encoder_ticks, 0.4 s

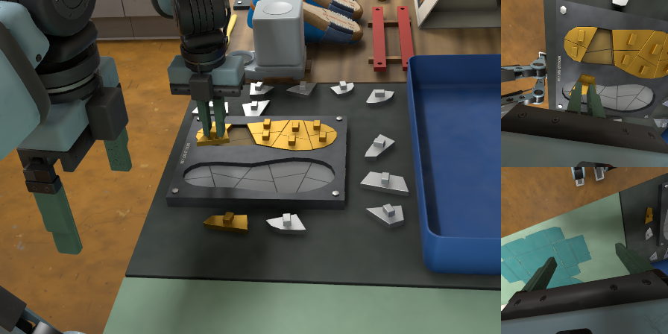R joints 145 36 -81 108 -63 105 -103, 424 -145 300, 0 0 -100, 0 100 0, 110. L joints 135 69 -107 131 92 -84 -27, 389 298 81, 0 -1 -100, 100 3 0, 11. Torso joints 360. Base. Camera 715 -589 695, -23 77 -60, 97 23 -9
3696,2459,1126,3274,1329,3244,875,110,3581,2834,835,3539,3096,1092,1738,11,360,0,0,2048

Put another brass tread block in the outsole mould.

3697,2459,1126,3273,1329,3245,874,110,3581,2936,818,3468,3075,1080,1611,0,359,0,0,2048
